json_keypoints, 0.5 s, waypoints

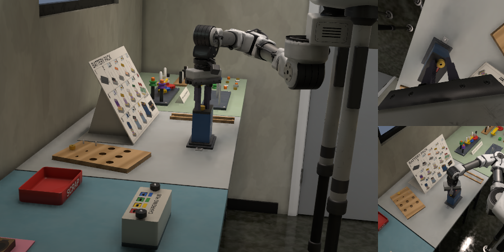R 551 5 140, 0 0 -100, 73 69 0, 25. Base. Camera 381 1662 548, 12 -95 -28, -99 -14 4
{"arm": {"points": [551.7, 5.1, 259.6, 535.0, -9.9, 139.7, 567.6, 20.8, 139.6]}, "base": [0.0, 0.0, 0.000]}

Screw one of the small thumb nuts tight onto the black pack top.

{"arm": {"points": [551.3, 4.5, 259.7, 560.2, -15.5, 139.6, 542.5, 25.6, 139.8]}, "base": [-0.2, 0.1, 0.000]}
